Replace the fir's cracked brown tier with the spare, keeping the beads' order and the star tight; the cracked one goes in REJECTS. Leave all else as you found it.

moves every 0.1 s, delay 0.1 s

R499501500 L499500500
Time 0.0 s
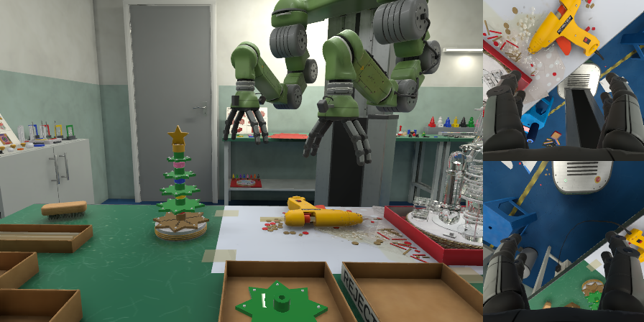C510 R503523490500600500570500428126t518426647i518574647m482574647r482426647e545488548 L560528435500600500430500572126t518574647i518426647m482426647r482574647e617489480

R499498500 L499497500
R498491500e500490500 L499491500e500491500
R498484500e500483500 L498484500e500484500
R499481500e500481500 L498481500e500480500
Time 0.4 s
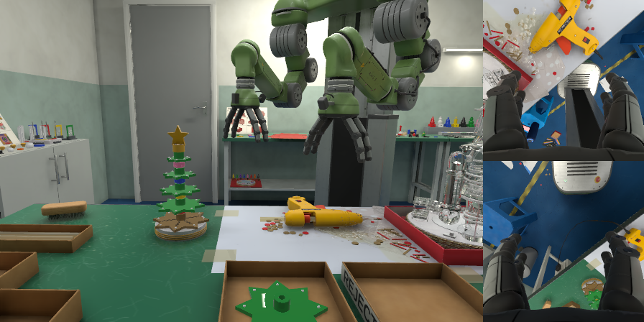C510 R503520490500600500570500428126t518426647i518574647m482574647r482426647e545487548 L560525435500600500430500572126t518574647i518426647m482426647r482574647e617488480

R499486500e500485500 L498486500e500485500
hold
L499499500
hold
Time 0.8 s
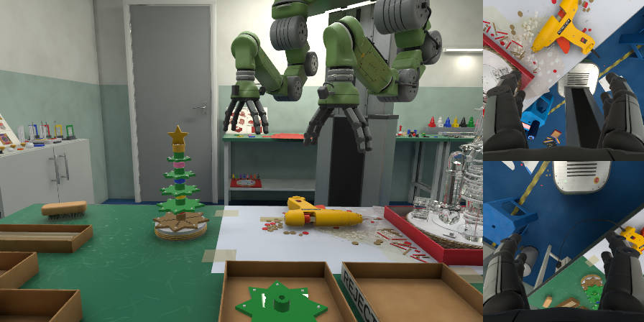C510 R503515491500600500570500428126t518426647i518574647m482574647r482426647e545481549 L560520435500600500430500572126t518574647i518426647m482426647r482574647e617482480

hold
hold
B501500500
B510500500
B524500500
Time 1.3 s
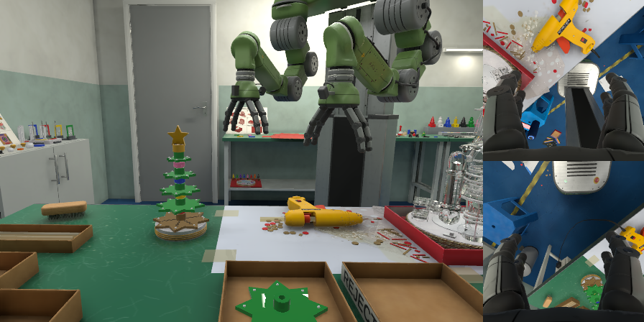C510 R503515490500600500570500428126t518426647i518574647m482574647r482426647e545481548 L560520435500600500430500572126t518574647i518426647m482426647r482574647e617482480

B538500500
B546501500
B547501500
B540501500
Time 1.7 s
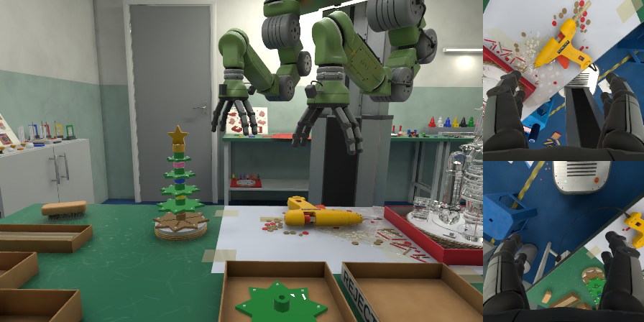C510 R492515480500600500569500428126t518426647i518574647m482574647r482426647e535481539 L548520424500600500430500572126t518574647i518426647m482426647r482574647e607482471

B526500500
hold
R508496508
hold
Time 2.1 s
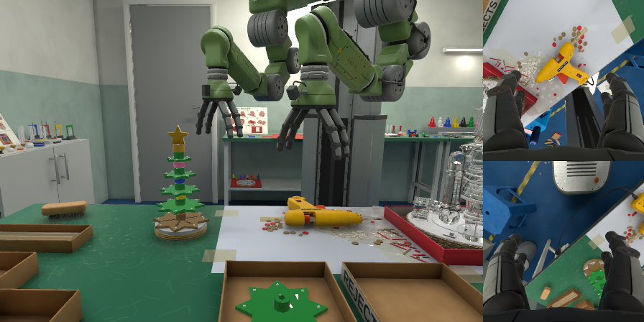C510 R484516472500600500569500428126t518426647i518574647m482574647r482426647e527481532 L540521417500600500430500572126t518574647i518426647m482426647r482574647e599482463

hold
hold
hold
hold
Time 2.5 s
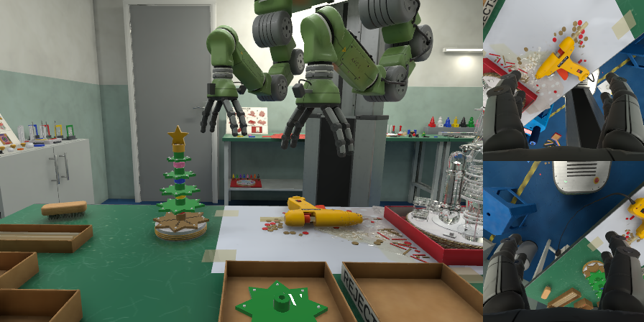C510 R486515474500600500569500428126t518426647i518574647m482574647r482426647e528481532 L542520419500600500430500572126t518574647i518426647m482426647r482574647e600482463

hold
hold
R501499500501496502500t500501500i500499500m500499500r500501500 L501498502500498500500t500499500i500501500m500501500r500499500
R499501496502491504500t500507500i500494500m500494500r500506500 L497498500500496500500t500493500i500507500m500507500r500493500
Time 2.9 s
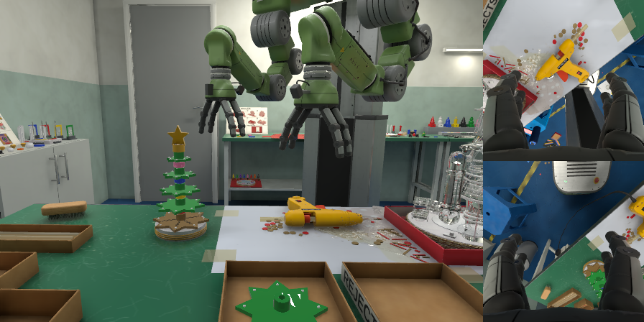C510 R485516474500600500570500428126t518426647i518574647m482574647r482426647e527481532 L542520418500600500430500572126t518574647i518426647m482426647r482574647e600482463

R495504491503483508500t500512500i500488500m500488500r500512500e498500498 L491498498500493500500t500488500i500512500m500512500r500488500e493506494
R493505487504476513500t500511500i500489500m500489500r500511500 L487497498500490500500t500489500i500511500m500511500r500489500
R491507482506467518500t500509499i500490499m500490499r500510499 L483496497500486500500t500491500i500511500m500511500r500489500
R490507479506462521500t500506500i500489500m500489500r500511500 L482494497500483500500t500494500i500511500m500511500r500489500
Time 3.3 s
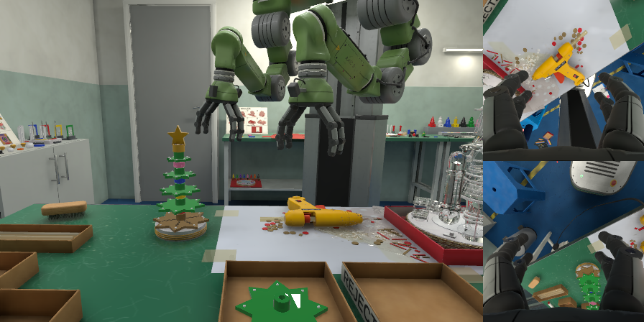C510 R483517469485599504586514450107t518439647i518561647m482561647r482439647e527481531 L538519418500600500423500563107t518562647i518438647m482438647r482562647e597483461

R491508481506464520500t500505500i500489500m500489500r500511500 L483494498500483501500t500495500i500511500m500511500r500489500
R492507484505470518500t500505500i500488500m500488500r500512500 L484495498499485501500t500495500i500511500m500511500r500489500
R492506486504473517500t500507500i500489500m500489500r500511500 L485495498499486500500t500493500i500511500m500511500r500489500
R492507486504472517500t500508500i500489500m500489500r500511500 L484495498500486500500t500492500i500511500m500511500r500489500
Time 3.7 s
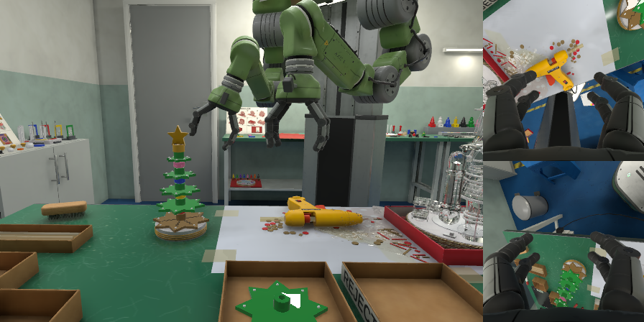C510 R478520462458591499591541497086t518446647i518548647m482548647r482452647e527486531 L530518416500600500410500544087t518554647i518452647m482452647r482548647e591483457

R489510481506464522500t500508500i500488500m500488500r500512500 L479493497500481501500t500492500i500511500m500511500r500488500
R485513476507457529500t500509500i500488500m500488500r500512500 L472492496500475501500t500492500i500512500m500512500r500488500
R484515474507455532500t500509500i500495500m500495500r500505500 L468491495500472500500t500491500i500512500m500512500r500488500
R484515476506457532500t500509500i500495500m500495500r500505500 L468490495500471500500t500491500i500512500m500512500r500488500
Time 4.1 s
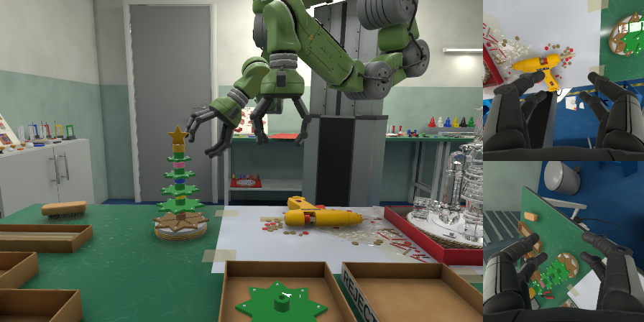C510 R472524452436574478561566544062t518456647i518535647m482535647r482465647e528493538 L521515415500600500401500515063t518544647i518465647m482465647r482535647e583481452

R485515479506461531500t500511500 L468490495499471501500t500489500i500507500m500507500r500494500
R486516481505465530500t500503500i500492499m500492499r500508499 L468490495499471501500t500488500i500506500m500506500r500494500
R488516484503468529500t500514497i500477494m500477494r500523494 L469491495500470501500t500487500i500504500m500504500
R489516486502470529500t500503500i500499500m500499500r500501500 L469491495500470501500t500496499i500508498m500508498r500492498
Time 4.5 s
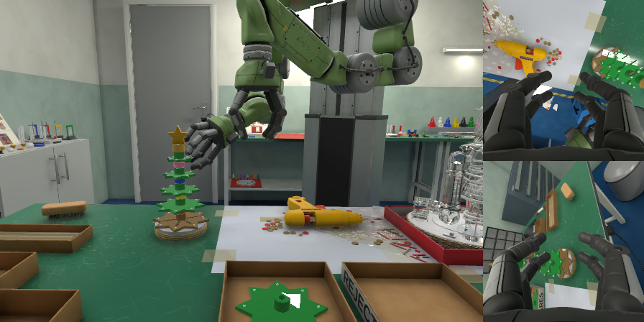C510 R465530442430548447499574568047t518466647i518529646m482529646r482471646e532498548 L507511412501600500403501474040t518530647i518475647m482475647r482525647e571477447

R489515489501473528500i500506501m500506501r500494501 L468490495500471501500t500487496i500521493m500521493r500479493
R490515490501475527500 L468490495499471501500t500497499i500503499m500503499r500497499
R491515493500476526500 L469490495499471501500t500490498i500509497m500509497r500491497e473488490
R491514496500477526500e503498487 L469491495500471501500t500503502i500489503m500489503r500511503e473485491
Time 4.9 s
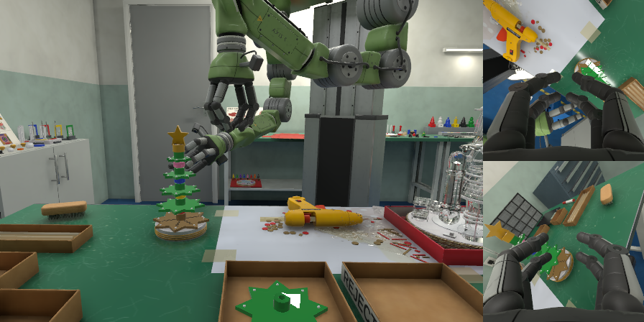C510 R461536436441524423447561559044t518470647i518529646m482529646r482471646e537501549 L493508410501600500423500437018t518520645i518487644m482487644r482514644e559473442

R492515498499478526500e501503486 L469490494500471501500e472485490
R494517499500477524500e487508471 L469492495500471500500e472488490
R494513499500476524500e479507469 L469490495499471501500e473486492
R496512501500476522500e471507471 L471490495499473501500i500498501m500498501e475484493
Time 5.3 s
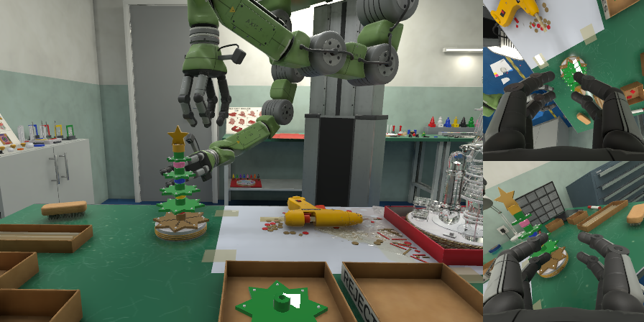C510 R458541434463506407414536537045t518469647i518530646m482530646r482470646e536503539 L480504408501600500455501411028t518523647i518478646m482478646r482522646e548467438

R498512501500478520500 L475493496500476501500
R498509501500480518500 L478492497500479501500
R498506501501483515500 L483494498500483501500e486489495
R499505502501486511500e482499492 L488495498499487501500e489490497
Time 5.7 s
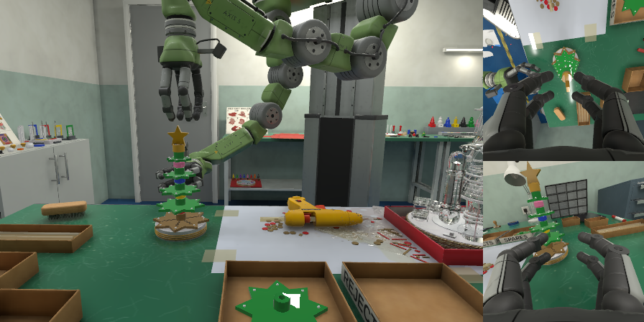C510 R458546435491500400401510509045t518469647i518530646m482530646r482470646e523506529 L469501406501600500486500401030t518523647i518477647m482477647r482523646e538461435

R500503501501489507500e478499491 L493497498499491501500
R501501501500493504500 L496498499500495501500
R500498500500496503500
L501499500500499500500
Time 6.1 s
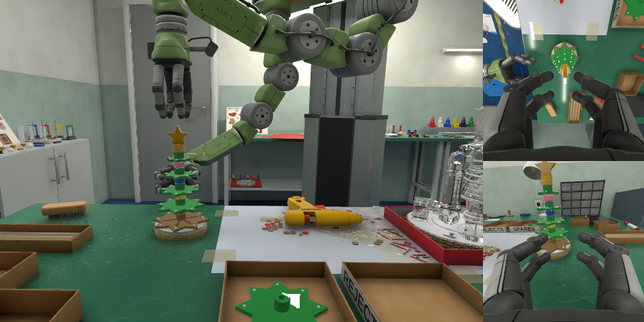C510 R458547435504500400400500496045t518469647i518530646m482530646r482470646e515506525 L466500406501600500497500400030t518523647i518477647m482477647r482523646e534458434

R501499499500500500500
hold
hold
hold
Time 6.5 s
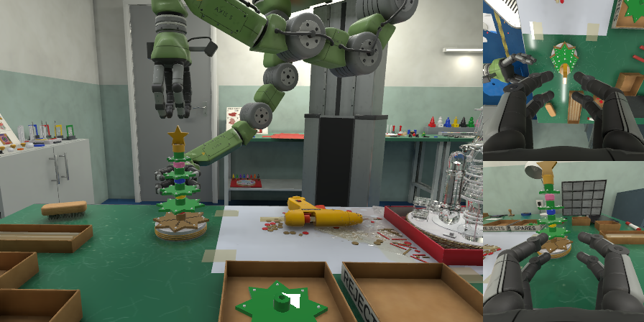C510 R458547435504500400400500496045t518469647i518530646m482530646r482470646e514506525 L466500405501600500498500400030t518523647i518477647m482477647r482523646e534458434

hold
L502499500
R501498500 L503499500
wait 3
R505501496t500503500i500497500m500497500r500503500 L502501500
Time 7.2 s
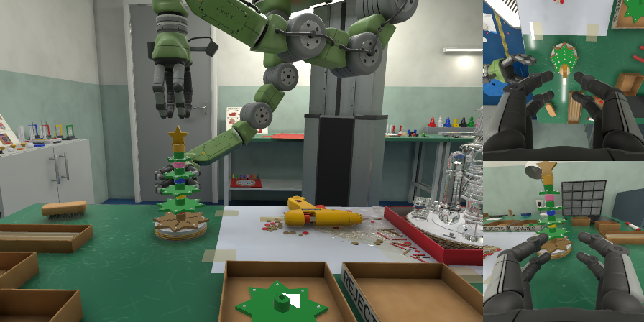C510 R458547435504500400400500496045t518469647i518530646m482530646r482470646e514506525 L466500405501600500498500400030t518523647i518477647m482477647r482523646e534458434

R510502491t500503499 L503503500
R517505484t500507498i500491498m500491498r500509498 L504505499500500501500
R521506477t500504500i500497500m500497500r500504500 L504505499t500497500i500503500m500503500r500498501
R520506471t500502500i500497499m500497499r500503499 L504506499t500495500i500505500m500505500r500496501
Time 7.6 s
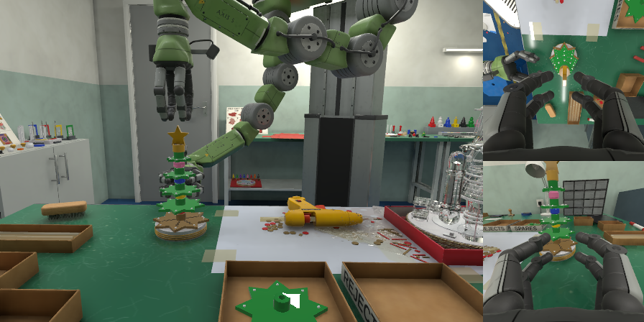C510 R462549430504500400400500496035t518474645i518525646m482525646r482475646e516506525 L467502405500600500498500400030t518523647i518477647m482477647r482523646e535460434

R515504468t500499501i500501501m500501501r500499501 L503507500i500505500m500505500
R509502467t500502500i500496500m500496500r500503500 L502509500t500497499i500505499m500505499r500496499
R505500467t500506498i500491498m500491498r500509498 L501509500t500493498i500510497m500510497r500490497
R503500469t500500501i500501501m500501501r500499501 L501509500t500500501i500501500m500501500r500499500
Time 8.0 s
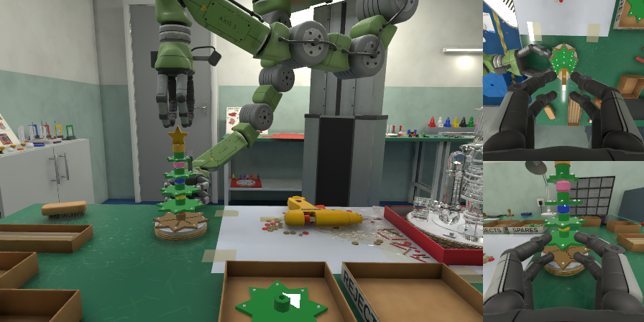C510 R467550417504500400400500496031t518476646i518523646m482523646r482477646e514507521 L467505405500600500498500400019t518517646i518483646m482483646r482518646e536462434

R502500472501500500500t500500501i500502501m500502501r500498501 L502508500t500502501i500498501m500498501
R503504481505500500500 L502507501
R502506489507500501500 L502506501
R503509497 L502505501
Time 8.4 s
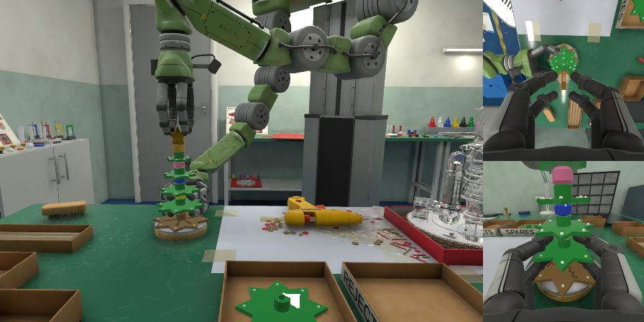C510 R468552406504504400400500496030t518477647i518523646m482523646r482477646e510506514 L467509405500600500498500400019t518518647i518483647m482483647r482517647e536465435

R502508501 L502505501t500497500i500503500m500503500r500497500
R503509502501500500500 L501504500t500495500i500505500m500505500r500495500
L500502499500499500500t500495500i500505500m500505500r500495500
Lt500495500i500505500m500505500r500494500
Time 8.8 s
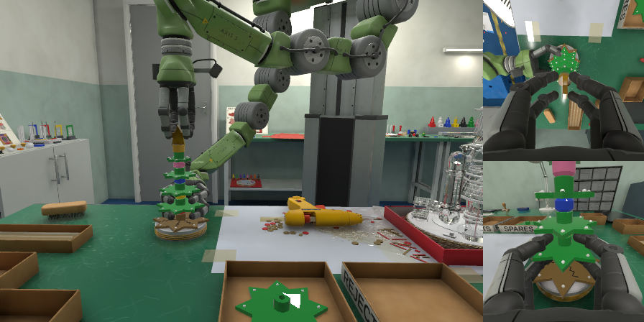C510 R468553406504506400400499496030t518477647i518523646m482523646r482477646e510506513 L468511405500600500498500400013t518515647i518486647m482486647r482515647e536467435

Lt500495500i500505500m500505500r500494500
Lt500497500i500505500m500505500r500494500
Lt500500499i500506500m500506500r500500499
Lt500496498i500504498m500504498r500494497
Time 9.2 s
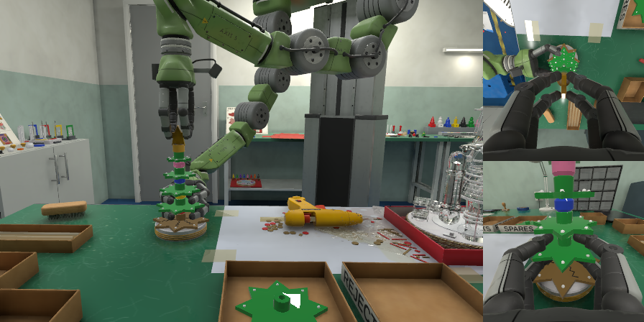C510 R468553406504506400400499496030t518477647i518523646m482523646r482477646e510505513 L467510405500600500499500400006t518512647i518490648m482490648r482511648e536466434

Lt500491496i500510495m500510495r500488494
Lt500486494i500514492m500514492r500481491
Rr500500501 L500499500500499500500i500515492m500516492r500481491
L500499500500490500500
R503508503 L500499500500479500500i500515493
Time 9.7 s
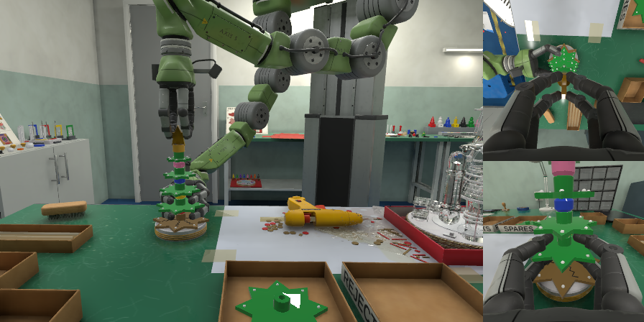C510 R468553406504506400400499496030t518477647i518523646m482523646r482477646e510506513 L467511405500600500499500400003t518510646i518492646m482491646r482510646e536467434

Rr500501500 L500499500500468500500
L501499500500461500500
L501499500500458500500
L500499500500458500500
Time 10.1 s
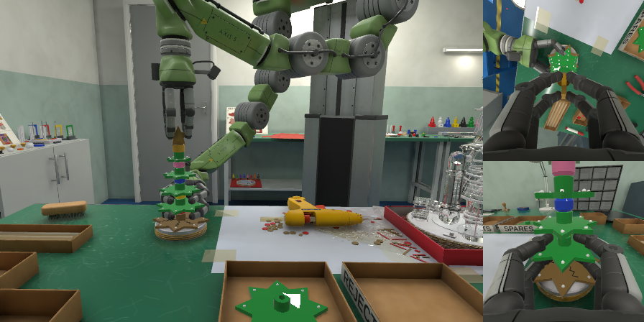C510 R468553406504506400400499496030t518477647i518523646m482523646r482477647e510506514 L467511405500600500539499408003t518510646i518492646m482491646r482510646e536469434

L501499500500457500500
L501499500500460500500t500491497i500512495m500512495r500487495
Rm500501501 L501499500500474500500t500497499i500504499m500504499r500496499
Lt500501500i500499500m500499500r500501500
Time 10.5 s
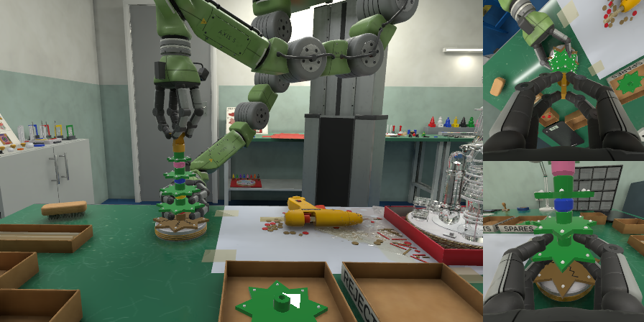C510 R468553406504506400400499496030t518477647i518523646m482523646r482477647e510506514 L467511405500600500584499445003t518510646i518491646m482491646r482510646e535471434

L501500500500498500500t500501500r500501500
Lt500502499i500499499m500499499r500502499
Lt500502499i500498499m500499499r500502499
Lt500506500i500493500m500494500r500506500
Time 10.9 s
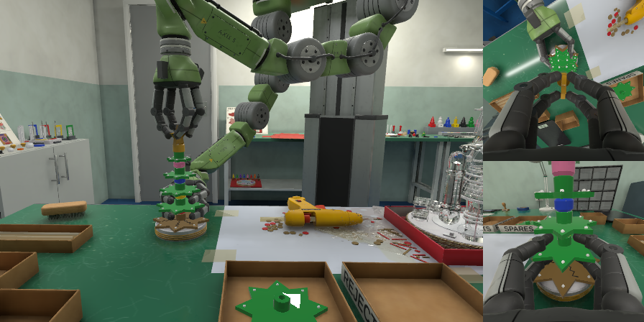C510 R468553406504506400400499496030t518477647i518523646m482523647r482477647e510506514 L467511405500600499589499454007t518512647i518489647m482489647r482511647e535472434

Lt500511500i500488500m500488500r500511500
Lt500515500i500484500m500484500r500515500
Li500486500m500486500r500513500
Rm500501500 Li500491500
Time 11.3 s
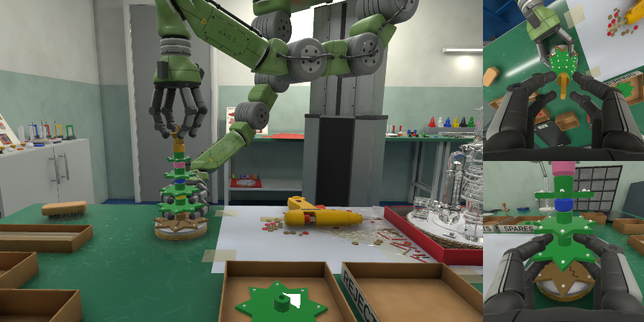C510 R468553406504506400400499496030t518477647i518523646m482523647r482477647e510506514 L467511405500600499589499454028t518523646i518479646m482478647r482521646e535472434

Lm500496500
Rm500500499r500501499
hold
hold
Rr500501500
Rm500501500
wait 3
Rm500500501
L500500499
L499500499
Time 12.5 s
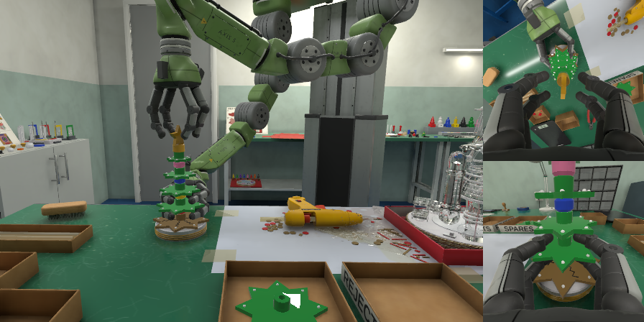C510 R468553406504506400400499496030t518477647i518523646m482523646r482477646e510506513 L467511405500600499589499453043t518529646i518470646m482470647r482529646e535472434

hold
hold
Rr500501500
L500500497500501501500
Rm500501500 L497499479500506500500
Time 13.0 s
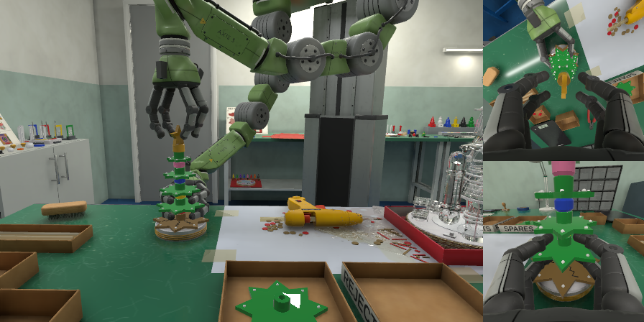C510 R468553406504506400400499496030t518477647i518523646m482523647r482477646e510506514 L467511405501600499589499454043t518529646i518470646m482470647r482529646e534471434

L496498462500511500500
L505498460500514500500
L518500472500514501500
L530500493500514500500
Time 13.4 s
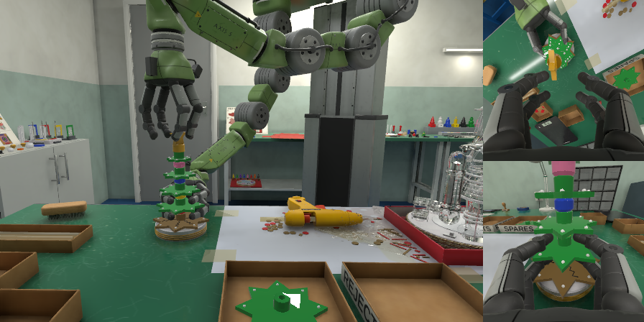C510 R468553406504506400400499496030t518477647i518523646m482523647r482477647e510506514 L466510394500600500582499442044t518529646i518469647m482470647r482529646e533467428

Re499502499 L536499511500514500500i500504500e530511513
Re499503499 L533499527500515500500e531506522
Re499503499 L523500535500515500500e526500525
Rr500501501e500503500 L504501534500514499500e511493520
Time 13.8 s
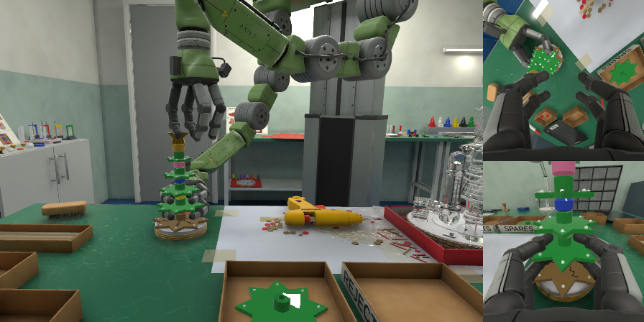C510 R468553406504506400400499495030t518477647i518523646m482523647r482477646e510506514 L479510396499600499569500427043t518529646i518470647m482470647r482529646e544471431

L484501527500514499500e493489511
L466501512501515499500i500499500
L455501496501515499500m500496501
Rm500499500 L454500479500514500500m500496501
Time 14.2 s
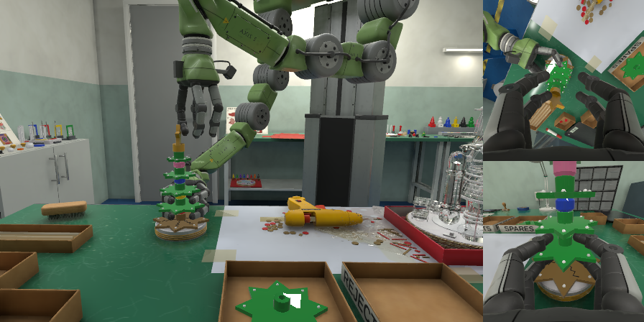C510 R468553406504506400400499496030t518477647i518523646m482524647r482478647e510506514 L475510406500600500552500415043t518529646i518471647m482473646r482529646e543468436

L461499469500514501500
Rr500500499 L480499465500514501500
R503508502 L500498467499514502500m500501500
L521499475499514502500
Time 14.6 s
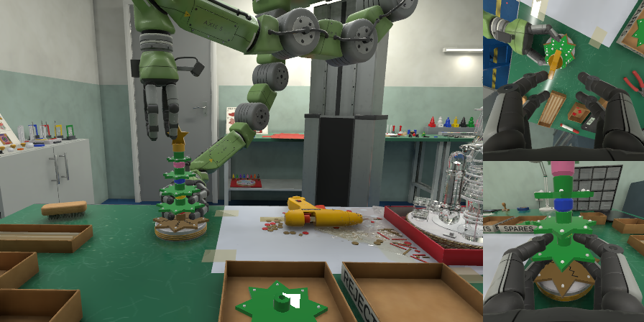C510 R467553406504506400400500496030t518477647i518523646m482522647r482476647e510506514 L460510396501600500534500406046t518529646i518468647m482469647r482529646e529456428

Rm500501500 L536499487499514501500i500504499
L543501502500514500500i500505499
Rr500502500 L540501516500514500500
L523500526500514500500
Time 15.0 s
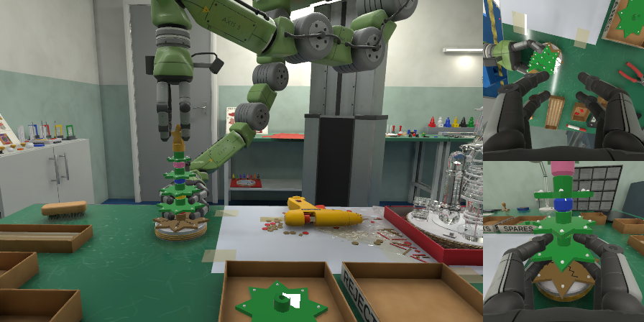C510 R468553406504506400400499496030t518477647i518523646m482522647r482476646e510506514 L472510390499600500514500401043t518529646i518470646m482470647r482529646e538462428

Rm500501500 L503500531500515499500i500499500
L479501528501515498500m500497500
L461501522501514499500m500495500
L450500510500514500500
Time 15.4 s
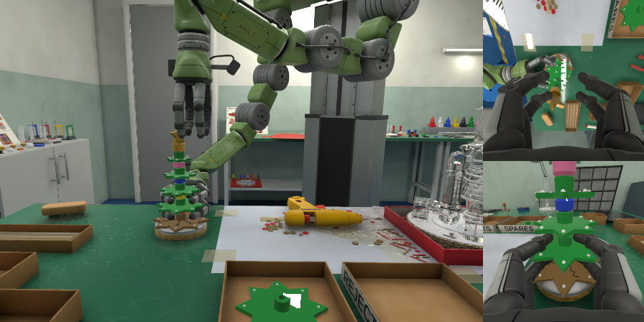C510 R468553406504506400400499496030t518477647i518523646m482524647r482478646e510506514 L475510401499600500494500400043t518529646i518470646m482473646r482529646e542464434

L451500498500514500500
L464499484500514501500m500500501
L482498474500514501500m500501500
L505499468499514502500i500503500m500501500
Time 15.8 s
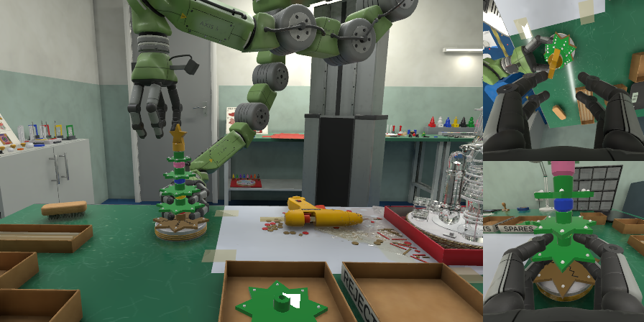C510 R467553406504506400400500496030t518477647i518523646m482523646r482477647e510506514 L456510402501600500473501404046t518529646i518468646m482469646r482529646e527454431

L523499469499514502500
L537501478500514501500i500505500
L542501490500514500500
Rr500502500 L534500508500514500500i500500501
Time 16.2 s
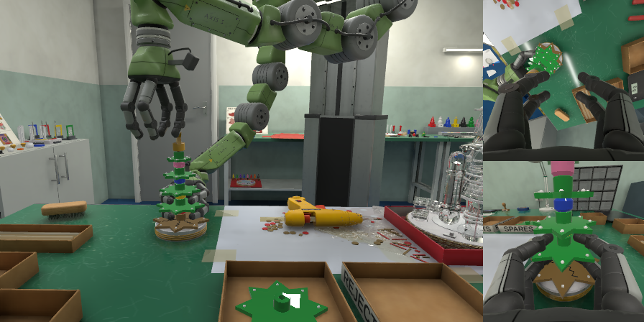C510 R468553406504506400400499495030t518477647i518523646m482523646r482476647e510506514 L462509391499600500455500411043t518529646i518471646m482470646r482529646e531454426

L520500523500514499500i500499500
L500501535500515499500m500497501
L481501541500515499500m500496501
L465501538500514499500m500495501
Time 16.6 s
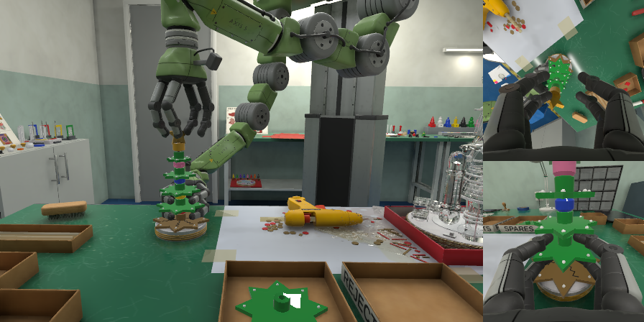C510 R468553406504506400400499495030t518477647i518523646m482524647r482478647e510506514 L471509397499600500438499422043t518529646i518471647m482473646r482529646e539460432

L458500527500514500500
L461499508501514500500m500499500
L470499490501514501500m500501500e472480490
Rr500501500 L486499472500514501500e484488483
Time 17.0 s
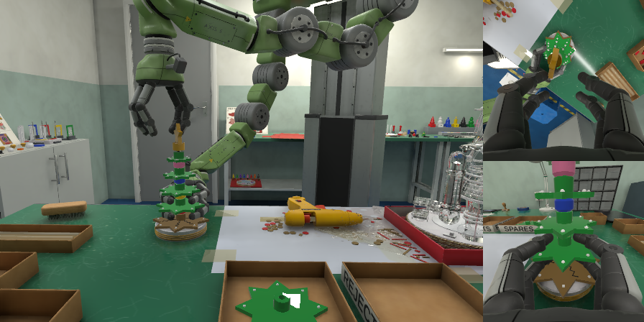C510 R468553406504506400400499496030t518477647i518523646m482523647r482477647e510506514 L456510409501600500423500436045t518529646i518468647m482469647r482529646e528454435

L503500462500514501500i500503499e496496480
L518498461500514501500i500504499e510503481
L529500467500514501500i500502500
L532500487500514501500i500500501
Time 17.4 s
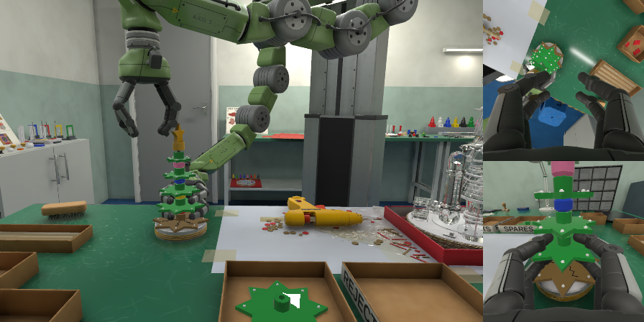C510 R467553406504506400400500496030t518477647i518523646m482523647r482477647e511508515 L455509396500600500412500453043t518529646i518470646m482470647r482529646e525450428

L530500507500514500500
L519501530500515499500i500499500
L508501542500514499500m500496500
L501501533500509499500m500495500
